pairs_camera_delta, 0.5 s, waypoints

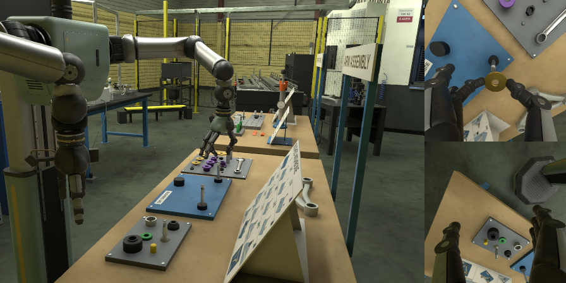R -326 148 811, -4 97 25, -45 -24 86, 126, tips 0 -75 145, 23 74 147, 0 74 147, -23 74 147. L 37 41 1341, -3 97 26, 90 -8 43, 36, tips 0 28 144, 23 -78 145, 0 -25 146, -23 -78 145. Base. Camera 499, 3 -97 -24

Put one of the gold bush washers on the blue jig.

R: position x=+0 y=+0 z=+0 index index_x=+0 index_y=+0 index_z=+0 middle middle_x=+0 middle_y=+0 middle_z=+0 ring ring_x=+0 ring_y=+0 ring_z=+0 | L: position x=-11 y=+27 z=+13 rotation rx=-1.7 ry=-0.2 rz=+0.4 grip=-14 thumb thumb_x=+0 thumb_y=-9 thumb_z=-2 index index_x=+0 index_y=-1 index_z=+0 middle middle_x=+0 middle_y=+11 middle_z=-3 ring ring_x=+0 ring_y=+0 ring_z=+0 | base forward=+0 left=+0 turn_left=+0.0
